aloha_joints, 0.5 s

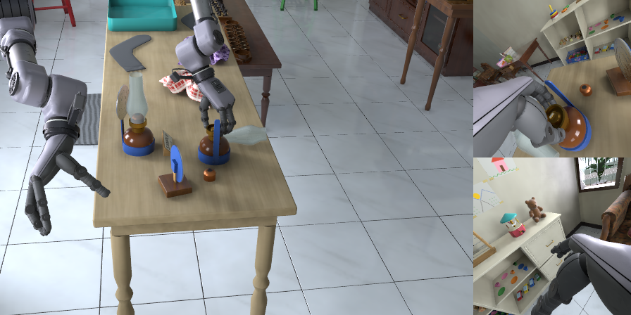R joints -6 -1 95 154 40 -75, 521 -188 266, 70 36 -62, 32 -93 -17, 96, tips 15 -12 123, 26 105 124, 5 106 125, -16 106 122, -40 102 103. L joints -50 8 97 133 21 -105, 65 267 97, 0 0 -100, -88 -47 0, 44, tips 15 -16 124, 23 -75 125, 5 -75 125, -12 -42 57, -28 -40 51. Torso joints 760. Base. Camera 1334 -275 889, -76 37 -54, 40 91 6
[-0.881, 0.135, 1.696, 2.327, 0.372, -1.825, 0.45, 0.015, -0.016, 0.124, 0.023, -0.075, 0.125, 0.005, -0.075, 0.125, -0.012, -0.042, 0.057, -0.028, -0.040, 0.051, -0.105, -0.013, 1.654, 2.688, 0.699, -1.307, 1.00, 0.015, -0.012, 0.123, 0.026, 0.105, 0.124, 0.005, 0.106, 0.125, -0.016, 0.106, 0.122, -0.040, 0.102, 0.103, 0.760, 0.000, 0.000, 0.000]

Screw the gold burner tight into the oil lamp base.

[-0.875, 0.091, 1.714, 2.288, 0.478, -1.715, 0.47, 0.015, -0.015, 0.124, 0.023, -0.076, 0.125, 0.005, -0.075, 0.124, -0.012, -0.042, 0.056, -0.027, -0.040, 0.051, -0.105, -0.012, 1.655, 2.689, 0.699, -1.307, 1.00, 0.015, -0.012, 0.123, 0.026, 0.105, 0.124, 0.005, 0.106, 0.125, -0.016, 0.106, 0.122, -0.040, 0.102, 0.103, 0.760, 0.000, 0.000, 0.000]
